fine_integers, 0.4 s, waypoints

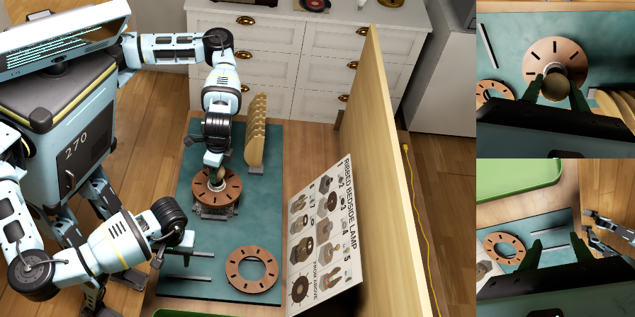R 486 -188 161, 0 2 -100, -93 -36 -1, 56. L 451 132 167, -1 0 -100, -12 99 0, 49. Base. Camera 860 -719 1282, -25 62 -74, 91 42 5
48554,-18776,16055,-25781,17709,111,5570,45091,13186,16714,1912,-31285,-18,4852,0,0,0

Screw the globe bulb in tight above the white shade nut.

48566,-18747,16062,-25783,17710,110,5570,45177,13202,16712,-492,-31349,-13,4335,9,12,3
